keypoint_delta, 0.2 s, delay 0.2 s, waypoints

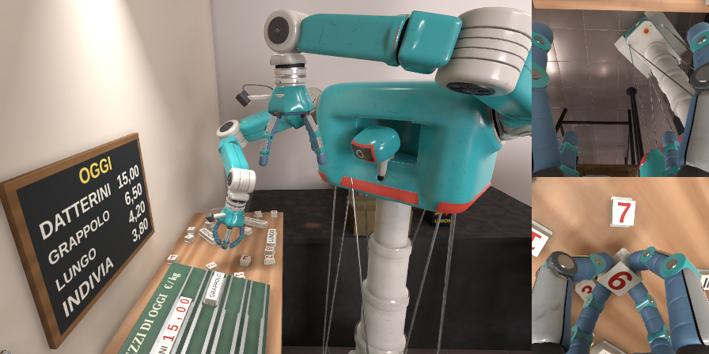R -143 488 850, -29 96 1, 0 -1 100, 22, tips 0 -18 123, 18 0 123, 0 17 123, -19 0 124. L 44 142 583, 0 100 0, -68 0 73, 126, tips 0 73 123, 73 0 123, 0 -73 123, -73 0 123. Base. Camera 573, -1 31 95, 100 4 0

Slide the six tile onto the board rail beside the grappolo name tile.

R510510411483495517486496486t500506497i490500495m500491496r512500495 L500500500501500500500500500 B500500500
